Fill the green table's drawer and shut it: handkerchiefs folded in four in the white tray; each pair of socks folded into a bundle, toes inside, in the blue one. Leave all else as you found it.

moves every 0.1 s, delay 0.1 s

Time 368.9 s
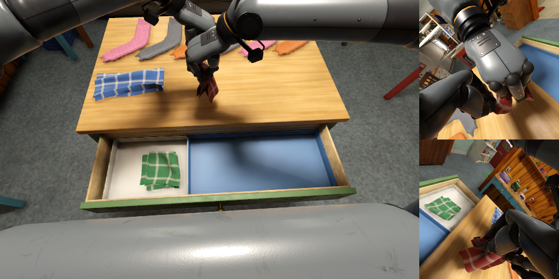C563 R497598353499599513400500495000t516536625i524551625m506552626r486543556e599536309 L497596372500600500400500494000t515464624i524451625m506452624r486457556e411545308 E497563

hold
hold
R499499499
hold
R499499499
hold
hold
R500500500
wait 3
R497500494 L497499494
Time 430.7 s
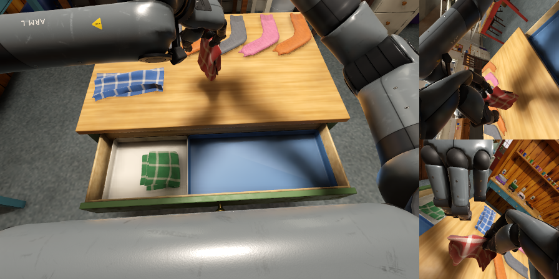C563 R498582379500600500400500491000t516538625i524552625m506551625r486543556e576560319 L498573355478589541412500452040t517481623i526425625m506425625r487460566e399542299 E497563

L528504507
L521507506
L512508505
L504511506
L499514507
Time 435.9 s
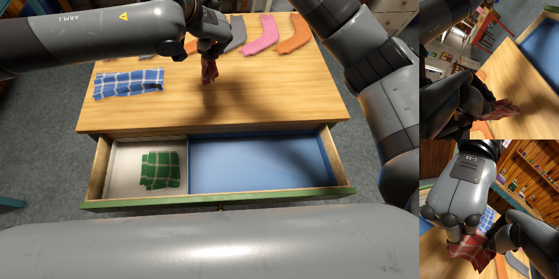C563 R497583377500600499400500492000t516538625i524552625m506551625r486543556e577562318 L502587360489595530404498472000t516464624i524449625m506449625r486457557e401546301 E497563

R496504493 L489502489491510498500
R495503493500501499500 L489502489491510498500
R493504492 L489502489492509498500t504473489
R492504491500501500500 L490503487493508498500
R492505490 L490505486494506499500
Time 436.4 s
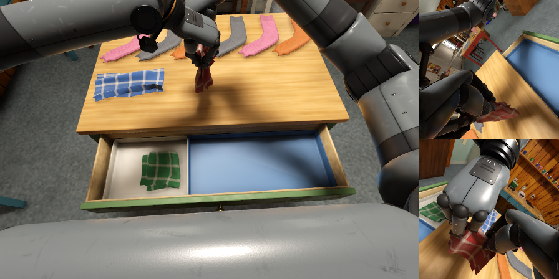C563 R494586372500600499400500494000t516538625i524552626m506551625r486543556e578564317 L496588354498598518401500489000t516464624i524449625m506449625r486457557e397545297 E497563

R491507488 L490507484496504500500
R490510486 L490510482
R490511485 L490512481
R490511486 L490513482
R491510487 L490512483
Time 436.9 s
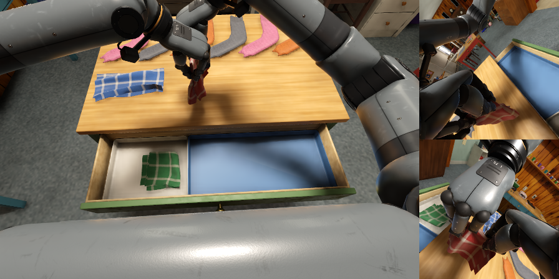C563 R489591365500600499400500494000t516538625i524552626m506551625r486543556e579568316 L492591347500599515400501494000t516464624i524449625m506450625r486457557e392546293 E497563

R493509490 L492510486
L496506491
hold
hold
hold
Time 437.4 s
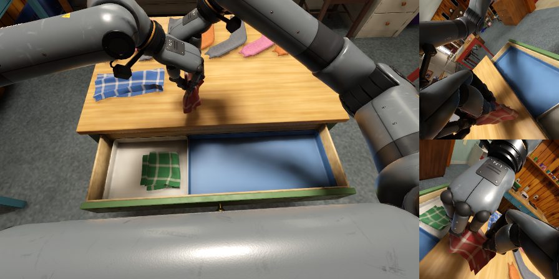C563 R486594361500600499400500494000t516538625i524552626m506551625r486543556e579570315 L488595343500599515400501494000t516464624i524449625m506450625r486457557e389547288 E497563

hold
hold
hold
hold
B497500500
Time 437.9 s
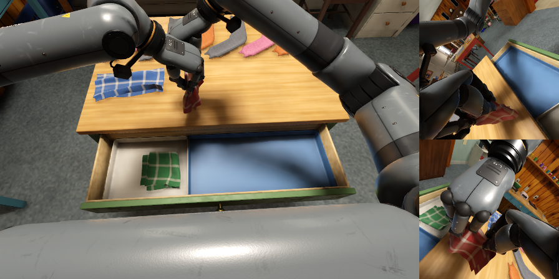C563 R486594361500600499400500494000t516538625i524552626m506551625r486543556e579570315 L488595343500599514400501494000t516464624i524449625m506450625r486457557e389547288 E497563

B486500500
B473500500
R501497497 B467500501
B473500503
hold
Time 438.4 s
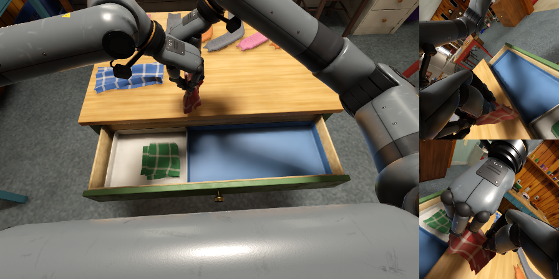C563 R486594361500600499400500494000t516538625i524552625m506551625r486543556e579571317 L488595343500599515400500494000t516464624i524449625m506450625r486457557e389547291 E497563

hold
hold
hold
hold
hold
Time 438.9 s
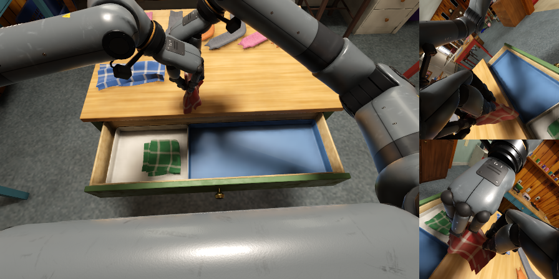C563 R486594361500600499400500494000t516538625i524552626m506551625r486543556e579570315 L488595343500599514400501494000t516464624i524449625m506450625r486457557e389547289 E497563

hold
R501501505
hold
hold
R500499499 L500499499500500500500
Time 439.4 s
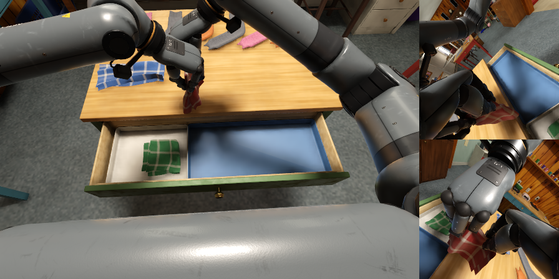C563 R486594361500600499400500494000t516538625i524552626m506551625r486543556e579570314 L488595342500599514400501494000t516464624i524449625m506450625r486457557e389547288 E497563

R500500500500500500500
hold
L500501499
hold
hold
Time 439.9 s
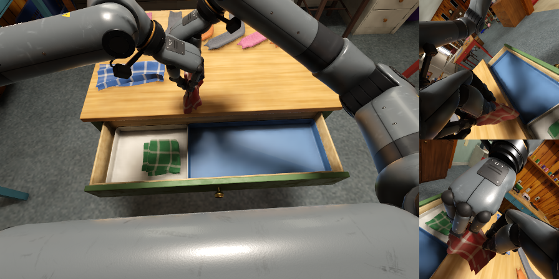C563 R486594360500600499400500494000t516538625i524552625m506551625r486543556e579571314 L489595343500599514400501495000t516464624i524449625m506450625r486457557e389547288 E497563

hold
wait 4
R501499499 L500500498
R503500495 L502501493
R506500489499500500500 L505501487
R507500485 L507502483
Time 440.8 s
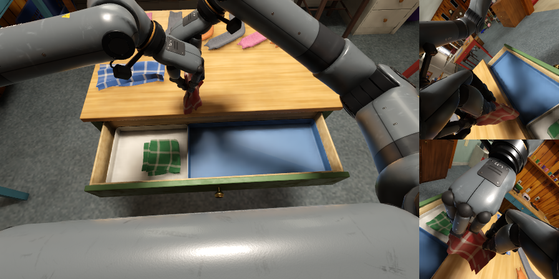C563 R487594359500600499400500494000t516538625i524552625m506551625r486543556e580571314 L489595342500599514400501494000t516464624i524449625m506450625r486457557e389547288 E497563

R508501483498500500500 L507503481499500500500
R508503482 L506504480498500500500
R507504481498500499500 L506505479
R507505481497500499500 L506507478499499501500
R506506481497500500500 L506508478498499501500
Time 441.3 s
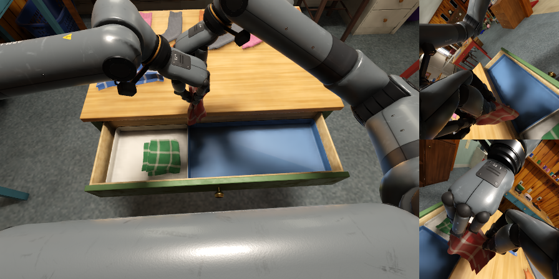C563 R490596350500600496400500494000t516538625i524552625m506551625r486543556e586573310 L492596332500599513400501495000t516464624i524449625m506450625r486457557e388548287 E497563

R505507482497500500500 L505509479
R504508483 L504509480
R503508486 L503509483499500500500e497512495
R502507490 L501509487e499522494
R501508492 L505510486500503501500e507552493
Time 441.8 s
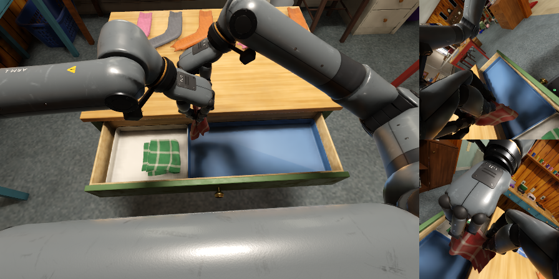C563 R493600340500600492400500494000t516538625i524552625m506551625r486543556e592577305 L495601322499599511400500494000t516464624i524449625m506450625r486457557e387554285 E497563

R501508493 L505509488e519587484
R500510492 L500511490500499500500e535610465
R499516489 L495516488e556613446
R498521486 L494521485500498500500e567594437
R497523487 L494523486e551557446
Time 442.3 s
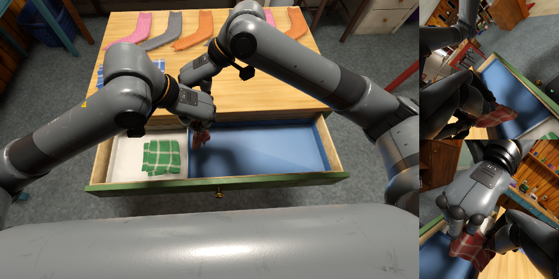C563 R493606334500600492400500494000t516538625i524552625m506551625r486543556e593580302 L495607317500599511400501495000t516464624i524449625m506450625r486457557e401595271 E497563

R495524491 L493524489e527527459
R490522495 L489523494e512512468
R485519498500500499500 L485520497e502505474
R481517499 L481518497
R478516499500500500500 L478516497
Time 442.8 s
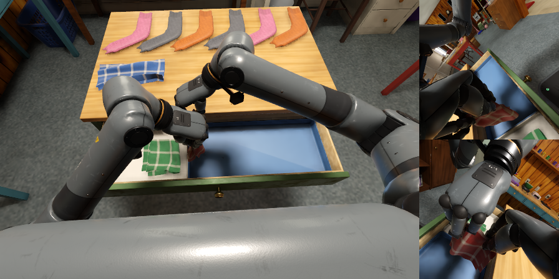C563 R487618330501600491400500494000t516538625i524552625m506551625r486543556e589586301 L489619312500599511400501495000t516464624i524449625m506450625r486457557e414611247 E497563

R477513498 L477513497e491497479
R478510498 L477511497e497499479
R479507499 L478509498e502501480
R481506499 L480506498e503500483
R482505499 L481505498e502500486
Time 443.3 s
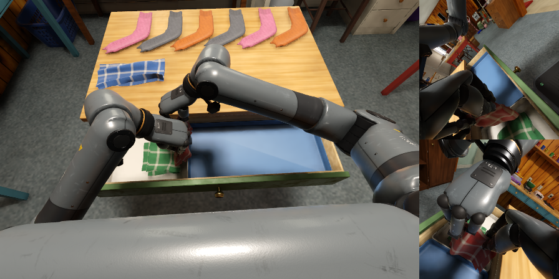C563 R477624329501600491400500494000t516538625i524552625m506551625r486543556e582588303 L479625311500599511400501494000t516464624i524449625m506450625r486457557e412611238 E497563

R483503500 L482504499e500499489
R484502500 L483503499e500499491
R487501500 L486502499e500499493
R493500500 Le500499496
R498500500 L498500499
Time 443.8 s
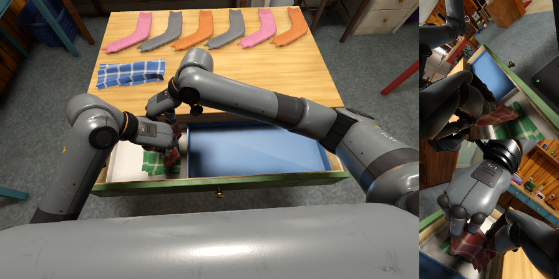C563 R467625329501600492400500494000t516538625i524552625m506551625r486543556e574589305 L469627310500599511400501494000t516464624i524449625m506450625r486457557e413610232 E497563

hold
hold
hold
R499503500 L498503499
R497506500 L496506499
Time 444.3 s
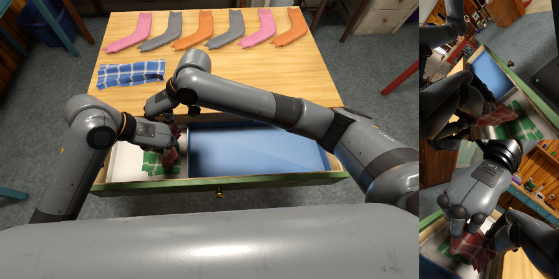C563 R467626328501600492400500494000t516538625i524552625m506551625r486543556e574589305 L469627310500599511400501494000t516464624i524449625m506450625r486457557e413610232 E497563

R495507500 L495509499
R494508500 L494509500
R494508500 L493509500
R493508500 L492509499
R490508500500500498500 L490508499500500499500
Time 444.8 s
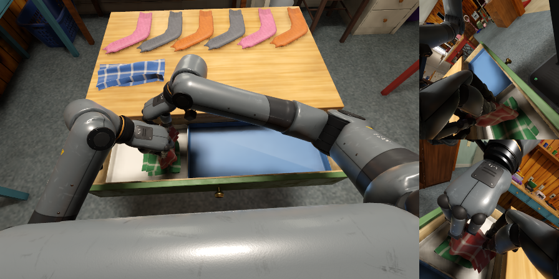C563 R464630328501600492400500494000t516538625i524552625m506551625r486543556e571591305 L466631310500599511400501494000t516464624i524449625m506450625r486457557e412609228 E497563

R488507499500500497500 L488507499500500497500
R487507499500500497500 L486507499500499497500
R486507499500500497500 L486508499500500497500
R485507499500500497500 L486507499500500497500
R485507499500500496500 L485507499500500496500
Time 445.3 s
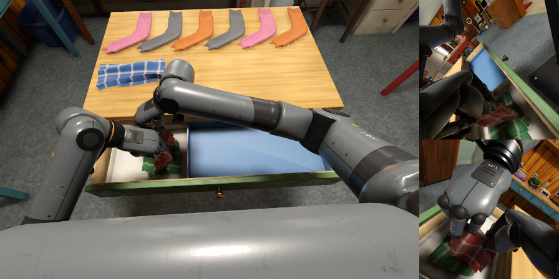C563 R457634328506599492400505494000t516538625i524552625m506551625r486543556e562590307 L459635310505599512400506494000t516464624i524449625m506450625r486457557e411608223 E497563

R485508499501500496500 L484508499500500496500e503499492
R485508499501500497500 L485509499500500497500
R486509499500500497500 L486510499500500497500
R486509499500500497500 L486509499500500497500
R485509499500500497500 L485509500500500497500
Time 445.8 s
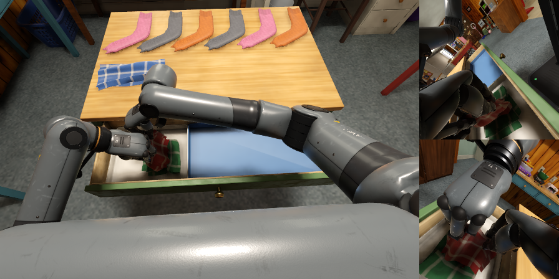C563 R450638328512599492401512494000t516538625i524552625m506551625r486543556e553589308 L452640309511599512401512494000t516464624i524449625m506450625r486457557e411607220 E497563

R486510499500500497500 L485510500500500497500
R486510499501500497500 L486510499500500497500
R487510499501500497500 L487510499500500497500
R487509499500500497500 L488510499500500497500
R488510499500499497500 L488510500500500497500
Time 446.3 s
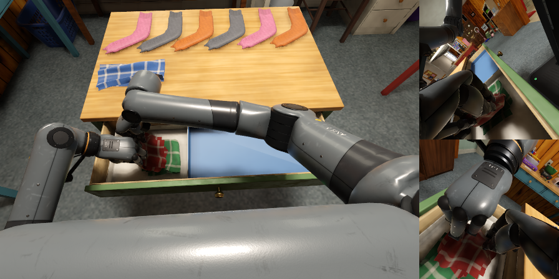C563 R442644327519598492402518494000t516538625i524552625m506551625r486543556e541588307 L444645309518598512402518494000t516464624i524449625m506450625r486457557e411606218 E497563

R488510498500499497500e483494499 L488510500500500497500
R489509498501500497500e484492501 L489509499501500497500
R490509499e485491502 L490509499501500497500
R491508499500500498500e486492499 L491509500500500497500
R492508499500500498500e485493499 L492508500
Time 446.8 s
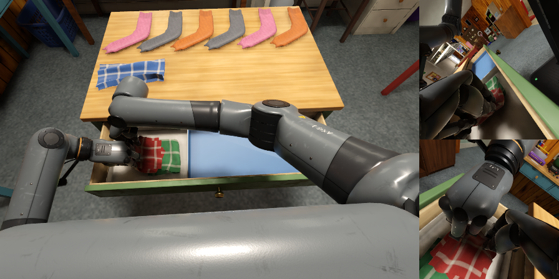C563 R437649327524597493403523494000t516538625i524552625m506551625r486543556e534584307 L439650308523597513403524494000t516464624i524449625m506450625r486457557e411606218 E497563

R493508500500500498500e486492499 L493508500500500498500
R494507499500500498500e487493499 L493507500500500498500
R494505499e489494499 L494506500
R497503499501500499500 L497503499500500499500
R499501500
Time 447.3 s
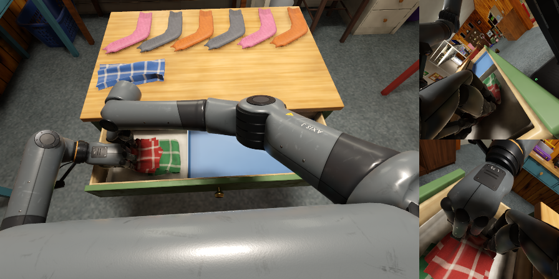C563 R434653326527596493404527494000t516538625i524552625m506551625r486543556e526580306 L436654308526596512404527494000t516464624i524449625m506450625r486457557e411606219 E497563

R500500500500500500500 L500500500
hold
L500499500
R502496500500500501500 L503496500500500501500
R505492501500500502500e513496509 L505493499500500503500
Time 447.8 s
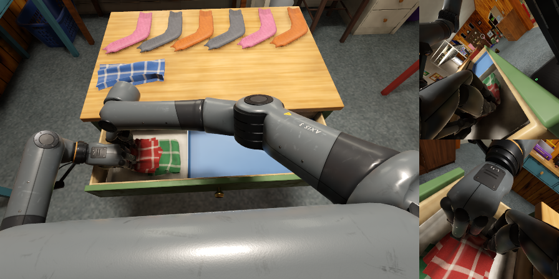C563 R433653326528596493404527494000t516538625i524552625m506551625r486543556e526580306 L435654308527595512404528494000t516464624i524449625m506450625r486457557e411606218 E497563

R507489501500500503500e516493512 L507490499500500503500
R508488501500500504500e518493512 L508488500500500503500
R507486501500500504500 L508487500500500504500
R507485500500500504500 L508486499500500504500
R506484500500500504500 L507485499499500504500
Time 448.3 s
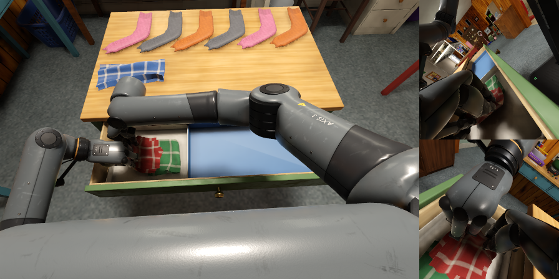C563 R437647327522597494402521494000t516538625i524552625m506551625r486543556e536578312 L439648308521597512402521494000t516464624i524449625m506450625r486457557e410606217 E497563

R506483501501500504500 L505483499499500504500
R504482501501500504500 L503482499500500505500
R502480501500500505500 L501480499500500505500
R500477501499500505500 L501478499499500504500e496499503
R500475501499500504500 L500475499499500504500e496499505
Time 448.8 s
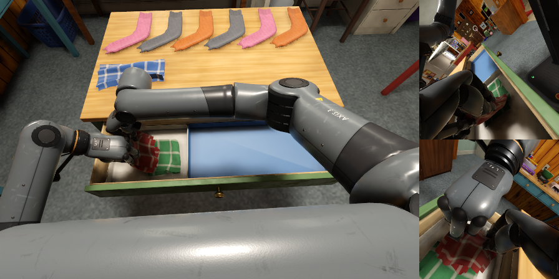C563 R438638327514599494401514494000t516538625i524552625m506551625r486543556e542577314 L440640308513598512401514494000t516464624i524449625m506450625r486457557e408604218 E497563

R500476501500500504500 L500476499500500504500
R499478501500500504500 L499479499500500505500
R498484502500500504500 L498485499499500505500
R497489502500500504500 L498490500499500504500
R495495501500500503500 L495495500
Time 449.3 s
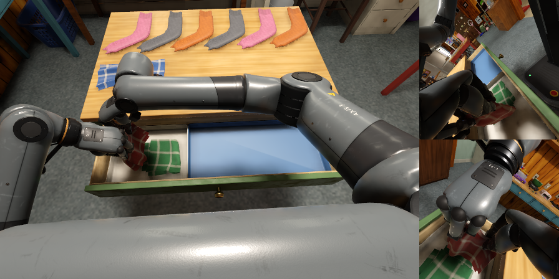C563 R437626327505600494400505494000t516538625i524552625m506551625r486543556e547575316 L439628308504599511400504494000t516464624i524449625m506450625r486457557e404603221 E497563

R492498501500500502500 L492499499500500501500
R487500500500500502500 L488501498500500501500
R484500500 L484501498500500502500
R483500500500500501500 L483501499
R483500500 L483500499
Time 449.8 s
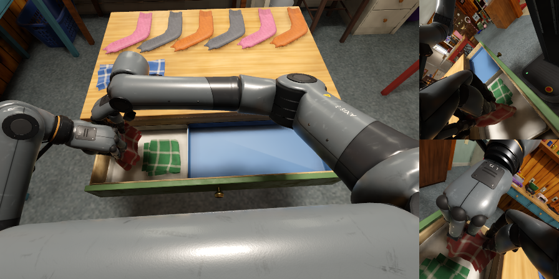C563 R431626326502600494400502494000t516538625i524552625m506551625r486543556e541575315 L433627308501599511400501494000t516464624i524449625m506450625r486457557e403601220 E497563

R484500500500500501500 L484500498499500501500
R487500500 L486500499
R493500500500500501500 L493500499
hold
R500500501
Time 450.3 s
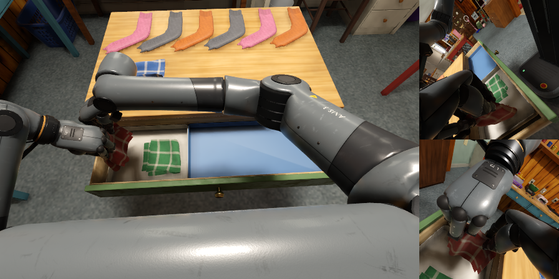C563 R425626326501600493400500494000t516538625i524552625m506551625r486543556e536575314 L427627307500599511400501494000t516464624i524449625m506450625r486457557e402600220 E497563

hold
hold
hold
hold
hold
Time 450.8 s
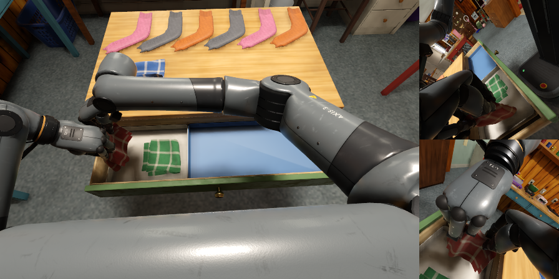C563 R425626326500600493400500494000t516538625i524552625m506551625r486543556e536575314 L427627307500599511400500494000t516464624i524449625m506450625r486457557e402600220 E497563

hold
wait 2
R501503501 L500504500500500501500
R501506501500500501500 L500508500
R501509501500500502500 L501510499500500501500
R502510501 L502510499500500502500
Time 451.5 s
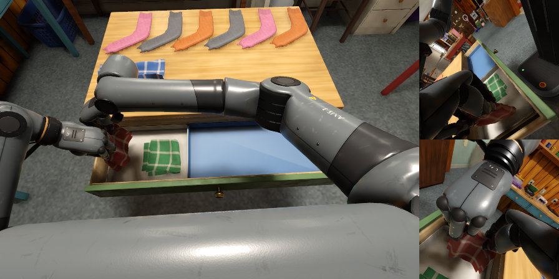C563 R425627326499600493400499494000t516538625i524552625m506551625r486543556e536576313 L427629307499599511400499494000t516464624i524449625m506450625r486457557e402600220 E497563

R503510501500500502500 L502509500
R504509501500500502500 L503509500500500502500
R505509501500500502500 L505509500500500502500
R507508501500500502500e510503501 L507507500500500503500
R510507501500500503500 L510506500500499503500
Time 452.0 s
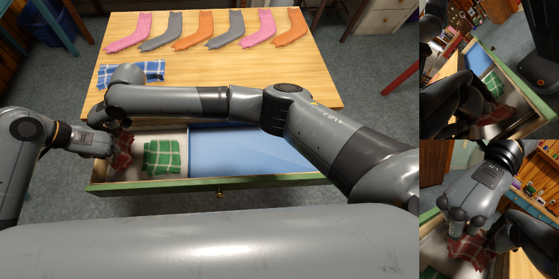C563 R427633326495600493400495494000t516538625i524552625m506551625r486543556e540579312 L429634307494599510400495494000t516464624i524449625m506450625r486457557e402600219 E497563

R513506502500500503500 L512506500500499503500
R516506502500500503500 L515506500500500503500e504504501
R517506502500500503500 L517506500500500503500
R517507502500500503500 L517507500500500503500
R516507502500500503500 L516507500500500503500
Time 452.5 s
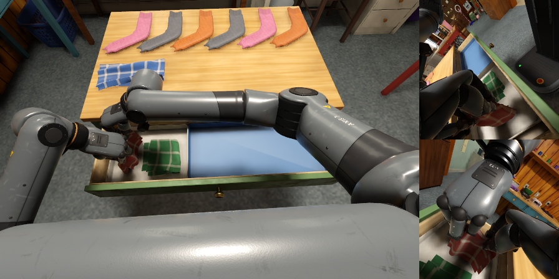C563 R434636326490599493401489494000t516538625i524552625m506551625r486543556e549583312 L436637308488599510401489494000t516464624i524449625m506450625r486457557e403602220 E497563

R516508502500500503500 L515507500500500503500
R515508502500500504500 L515508500500500503500
R515508502500500504500 L515508500500500503500
R515508502500500503500 L515508500500500504500
R515509502500500503500 L514509500500500504500
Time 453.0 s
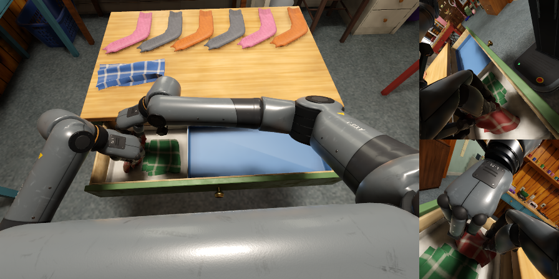C563 R441640327483598493402483494000t516538625i524552625m506551625r486543556e559586310 L443641308482598510402482494000t516464624i524449625m506450625r486457557e404603223 E497563

R514509502499500504500 L514509500500500503500
R514508502499500504500 L514508500499499503500
R514508502500500503500 L513508500499499503500
R513509502500500503500 L512509499500500504500
R512509502500500504500 L512509499500500504500
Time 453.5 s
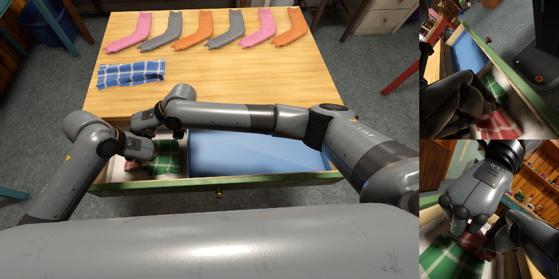C563 R448644327477597492403476495000t516538625i524552625m506551625r486543556e566589307 L450646309475596509403476494000t516464624i524449625m506450625r486457557e405605226 E497563

R511508502500500504500 L512509499500500504500
R511508502500500504500 L511509500500500504500
R511508502500500504500 L510509500500500504500e507505505
R510508502500500504500 L509508499500500504500
R508508502500500504500 L509507499499500503500
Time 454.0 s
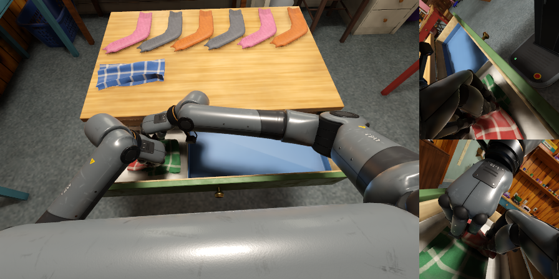C563 R453649327469595491405469495000t516538625i524552625m506551625r486543556e572591304 L455650309468594509405469494000t516464624i524449625m506450625r486457557e408607229 E497563

R508508502500500504500 L508507499499500503500
R508506502500500503500 L507507499500500503500
R506505501500500502500 L506506499500500502500
R503503501
L501502499
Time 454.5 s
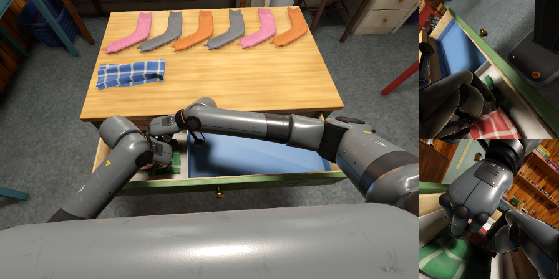C563 R456652327465593491407464495000t516538625i524552625m506551625r486543556e574593302 L458653309464593509407465495000t516464624i524449625m506450625r486457557e409608232 E497563

hold
hold
hold
R502499501501500501500 L502500499500500501500
R503499502t503522491i499489495m500492495r500499502 L503500499t503479492i499509496m500507495r500500501
R505499502500500501500t501506496i500503500m500504498r500499505 L505499499500499501500t502494497i500496500m500496499r500501505
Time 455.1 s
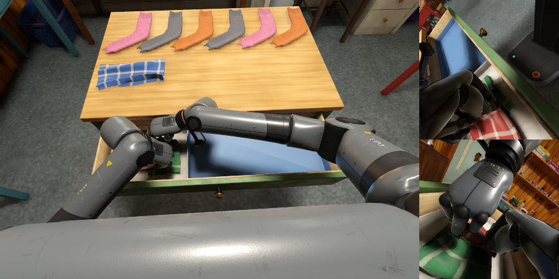C563 R457652328464593491407464495000t516538625i524552625m506551625r486543556e575593301 L458653309464593509407464495000t516464624i524449625m506450625r486457557e409608232 E497563

R505499502t501492499i501511500m500513500r500498509 L505499499500499501500t501506499i501492499m500486500r500502507
R506499501500500501500t500488499i501514500m500514500r500498508e505497501 L505499499500500501500t501510500i501485501m500486500r500501506
R505499499t500485500i501514499m500512501r500499505 L506499500t501513500i501486499m500487500r500501505
R505499499t500493500i501506499m500505500r500500502 L506499501t500507501i501492500m500495500r500501504
R505499500t500498500i500500499m500501500 L505499501t500502500m500499500
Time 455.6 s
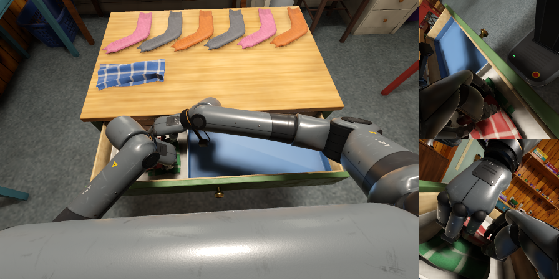C563 R459651328463593491407463495023t517527623i525567625m506566625r487540566e578592301 L461653309462592509407463494022t517472623i525434625m506433624r487459565e410609233 E497563

R505499500i500498500 L505499500r500500501
R504499500t500501500 L505499500i500501500
R504499500 L504499500
R503499500 L503499501
R502500500
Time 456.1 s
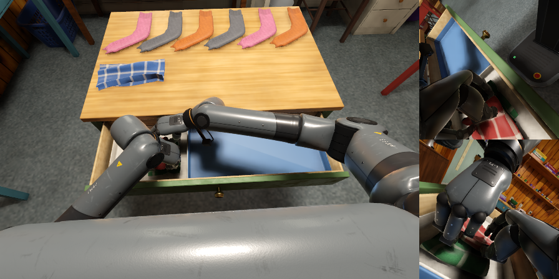C563 R461651328463593491407463495022t517527623i525566625m506566624r487540566e580592301 L463652309462592509407463494023t517473623i525434625m506434624r487460567e411610235 E497563

hold
hold
hold
R502496500500500498500 L502496499500500498500
R505491500500500496500 L505491500500500496500
R506487500500500495500 L507488500500500495500
